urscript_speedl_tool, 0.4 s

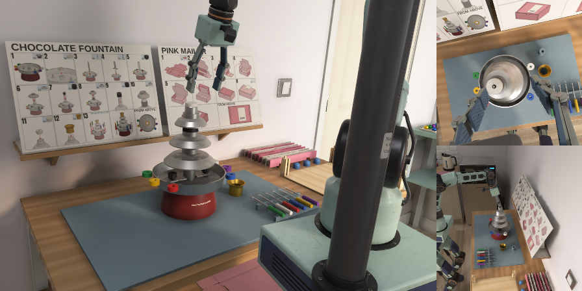R -32 132 1009, -18 95 24, 78 -1 63, 80. Base. Camera 1358, 1 29 96, 100 -5 0

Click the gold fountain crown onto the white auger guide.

speedl(in_tool([-0.055, 0.222, 0.130, 0.13, 0.08, -0.34]), a=5)
rq_move(108)
set_base([0.000, 0.000, 0.000])
